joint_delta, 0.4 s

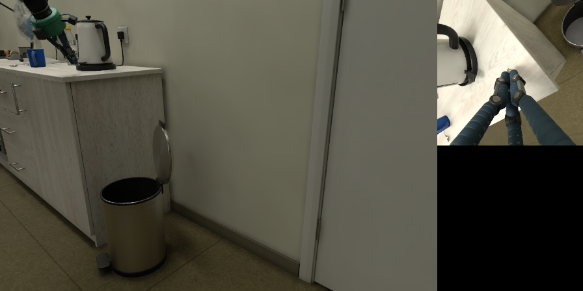R joints -43 31 44 59 -38 16 -98, 778 639 857, 52 26 -82, 2 -96 -29, 4. Torso joints 104. Camera 219 -648 924, 70 64 -32, 67 -74 -1

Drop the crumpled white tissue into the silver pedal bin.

R507489492519512499482496
